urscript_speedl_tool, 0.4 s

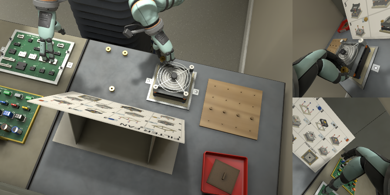R -265 689 460, 0 100 0, -25 0 -97, 81, tips 13 -10 103, 18 89 104, 3 90 105. L 55 836 507, 1 100 -1, -76 1 65, 13, tips 12 -26 104, 20 -52 105, 5 -51 104. Base. Camera 933, 0 92 39, 100 0 0

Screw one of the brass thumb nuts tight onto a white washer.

speedl(in_tool([0.005, -0.001, 0.000, 0.00, 0.00, 0.00]), a=5) # right
rq_move(0) # right
set_thumb([0.000, 0.000, 0.000]) # right
set_index([0.000, 0.000, 0.000]) # right
set_middle([0.000, 0.000, 0.000]) # right
speedl(in_tool([-0.002, -0.001, 0.003, -0.02, 0.00, 2.23]), a=5) # left
rq_move(254) # left
set_thumb([0.000, 0.000, 0.000]) # left
set_index([0.000, 0.000, 0.000]) # left
set_middle([0.000, 0.000, 0.000]) # left
set_base([0.000, 0.000, 0.000])
